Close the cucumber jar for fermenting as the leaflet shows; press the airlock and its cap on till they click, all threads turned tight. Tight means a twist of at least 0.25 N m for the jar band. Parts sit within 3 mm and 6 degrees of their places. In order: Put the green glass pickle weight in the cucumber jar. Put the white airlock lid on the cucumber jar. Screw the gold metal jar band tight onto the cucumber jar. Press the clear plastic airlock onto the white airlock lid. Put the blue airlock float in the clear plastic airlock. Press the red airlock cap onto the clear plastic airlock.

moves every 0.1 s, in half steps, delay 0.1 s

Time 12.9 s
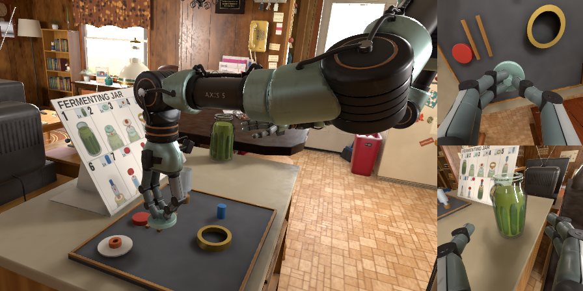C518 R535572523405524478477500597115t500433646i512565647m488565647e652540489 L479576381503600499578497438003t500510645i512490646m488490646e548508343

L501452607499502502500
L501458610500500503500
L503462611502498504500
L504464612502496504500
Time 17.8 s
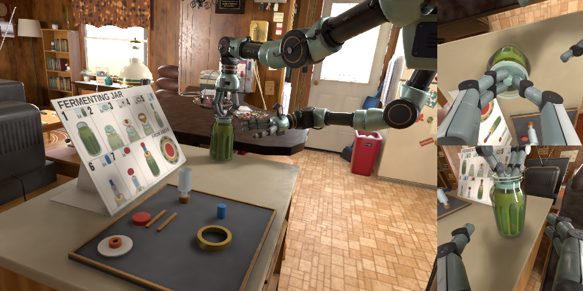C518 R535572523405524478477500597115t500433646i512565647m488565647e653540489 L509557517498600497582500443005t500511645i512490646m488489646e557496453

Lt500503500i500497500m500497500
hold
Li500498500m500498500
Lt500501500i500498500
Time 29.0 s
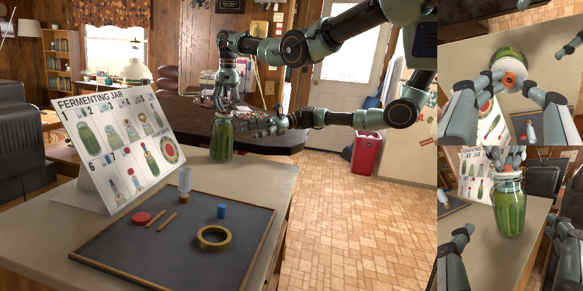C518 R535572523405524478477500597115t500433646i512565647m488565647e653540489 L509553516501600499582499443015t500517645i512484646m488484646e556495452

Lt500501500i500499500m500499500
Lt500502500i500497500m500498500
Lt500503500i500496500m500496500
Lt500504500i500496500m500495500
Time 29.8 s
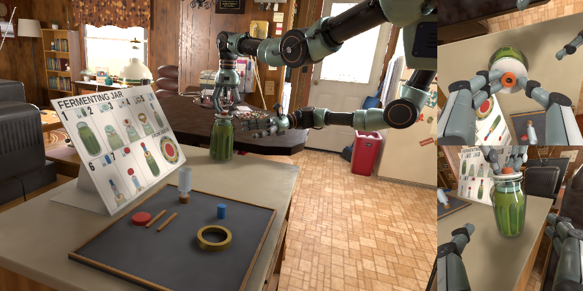C518 R535572523405524478477500597115t500433646i512565647m488565647e653540489 L509553516501600499582499443027t500523645i512478646m488479646e556496452

hold
hold
R497506498 L502486497
R491518496499498502500 L501472496500498500500t500506500i500493501m500493501
R483534493 L495468486500488503500t500514500i500486501m500486501
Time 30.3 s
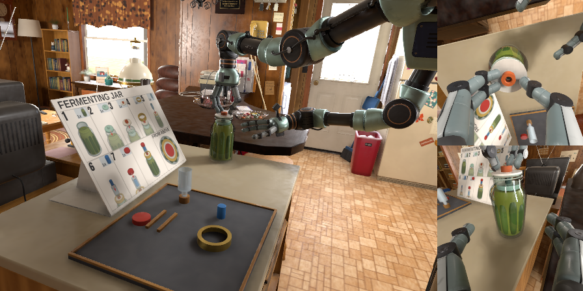C518 R534574523405524478477500597115t500433646i512565647m488565647e652540489 L509551516501600499582499443030t500524645i512477646m488477646e556496452

R479544492 L488472472500476503500t500521500i500479500m500480500
R482536494 L478486449502458501500t500523500i500477500m500477500
R489522495 L470496429503444502500
R495510494 L469510408505436504500i500491500
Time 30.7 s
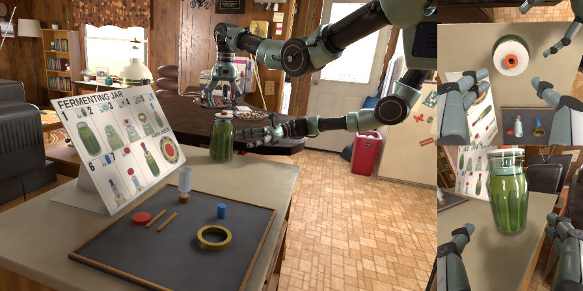C518 R530582522405523477477501597115t500433646i512565647m488565647e646539492 L505547509499600500593501464074t500546646i512455647m488455647e557501449

L469516390506432502500
L475522382507436500500
L478522385507444500500
L483524384506452499500
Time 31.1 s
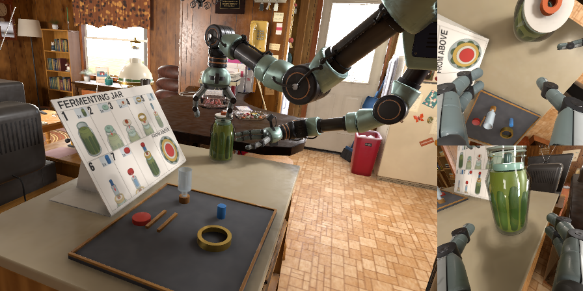C518 R530583522406523477477500597115t500433646i512565647m488565647e645538492 L498551486497600504599503512085t500552645i512450647m488449647e557517436

R502498501 L487524386506460499500
L492528382506468499500
L495528382504474501500
L499528386504480501500
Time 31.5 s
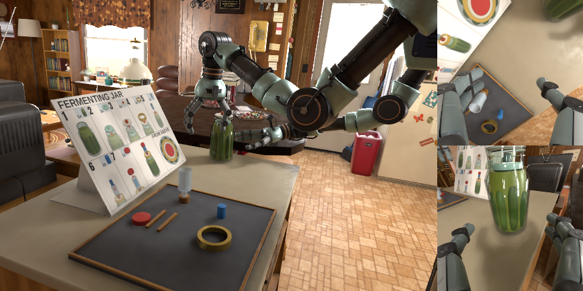C518 R530583522406523477477500597115t500433646i512565647m488565647e645538492 L495557460495600508592501540085t500552645i512449647m488449647e556529414

L505530385503486500500
L508530387501490498500
L513532388500492497500
L518532387498492496500
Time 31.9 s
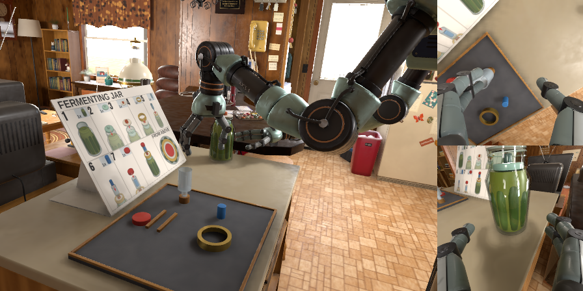C518 R530583522406524477477500597115t500433646i512565647m488565647e645538493 L496565433494599509587500550085t500552645i512449647m488449647e556531377

L523534388498492493500
L524534389498490493500
L526534390495486494500
L528536394495484494500
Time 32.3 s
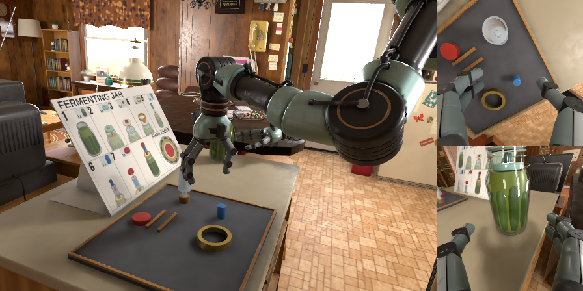C518 R530583522406524477477500597115t500433646i512565647m488565647e645538493 L500572411498600507583498555085t500552645i512449647m488449647e557523354

L528538394495482494500
L523540408492480497500
L515542422493482500500
L508540452496488499500
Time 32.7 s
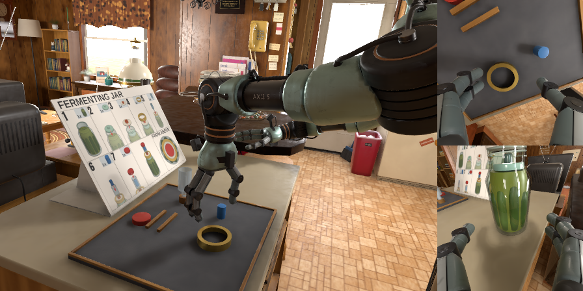C518 R530583521406524477477500597115t500433646i512565647m488565647e645538493 L505581389500600501574499567085t500552645i512449647m488449647e557505333

L505536476497494500500
L503526492
L503514500
R503498500
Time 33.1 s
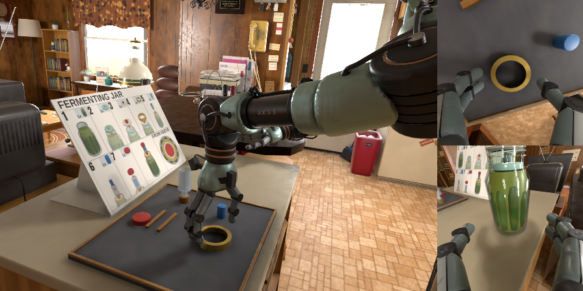C518 R530583522406524477477500597115t500433646i512565647m488565647e645538493 L505588384500600500572500570085t500552645i512449647m488449647e560505332

L503500500
hold
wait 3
L503496502
hold
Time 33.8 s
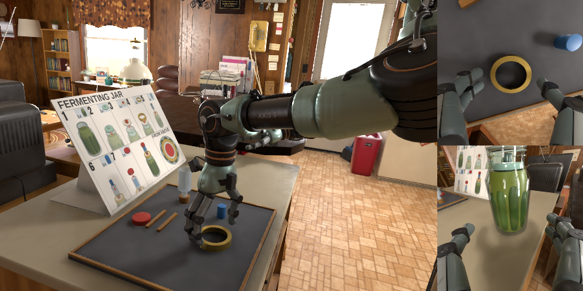C518 R530583522406524477477500597115t500433646i512565647m488565647e645538493 L505589384500600500572500570085t500552645i512449647m488449647e560506332

L503496502
hold
hold
hold
R492500497 L503508500
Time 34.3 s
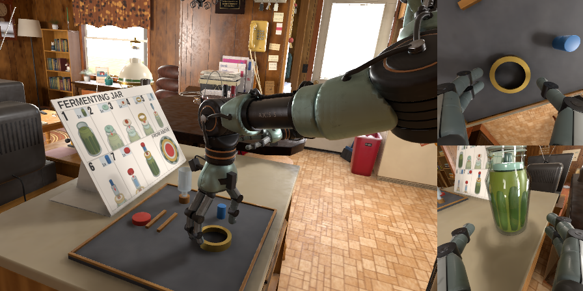C518 R530583522406524477477500597115t500433646i512565647m488565647e645538493 L505589385500600500572500570085t500552645i512449647m488449647e560507332

R479502495 L503518500
R464504491500502500500 L502522501
R454508489 L502520501t500494500i500504500m500504500
R455508490 L503512500t500493500
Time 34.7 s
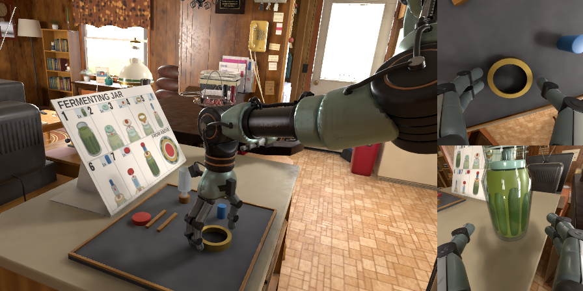C518 R522585520405523478477501597115t500433646i512565647m488565647e638535494 L505594385500600500572500570084t500551645i512450647m488450647e563512335

R462504492 L503504500i500504500m500504500
R465504490 Lt500498500i500505500m500505500
R467504491t500505500i500496500m500496500 L504498501
R470504493 Li500505500m500505500
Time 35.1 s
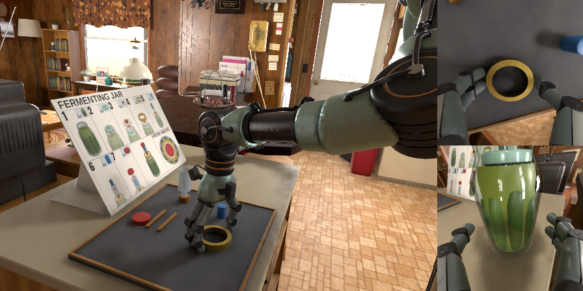C518 R514586518405523478477500597113t500434646i512564647m488565647e628530498 L505594385500600500572500570074t500546645i512455647m488455647e563512335

R478502493t500505500i500496500m500496500 Lt500498500i500505500m500505500
R490502497i500496500m500496500 Li500505500m500505500
Rt500502500i500496500m500496500 Lt500496500i500505500m500505500
Rt500502500i500495500m500496500 Lt500501500i500505500m500501500
